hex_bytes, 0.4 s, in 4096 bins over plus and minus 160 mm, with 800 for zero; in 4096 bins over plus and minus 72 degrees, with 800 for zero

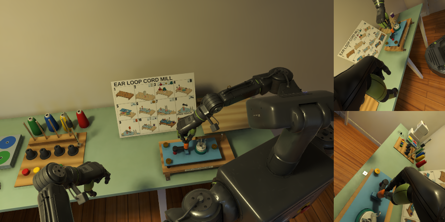R 58 848 654, 0 100 -1, -99 0 -13, 0, tips 15 40 125, 17 51 125, 6 43 69, -10 41 61, -21 40 55. L -254 775 403, 1 100 0, -61 0 -80, 25, tips 15 -19 125, 15 -74 125, 7 -44 74, -10 -40 66, -21 -39 60. Base. Camera 1770, -2 71 70, 100 3 0

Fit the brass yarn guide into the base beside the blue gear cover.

7FE7F4782800800800FFF8078217FD8017E87FC80080D7E880180B7ED8008008007FD7FB8007FF804800BE3800800800800800800800800800800800800800800800800800800
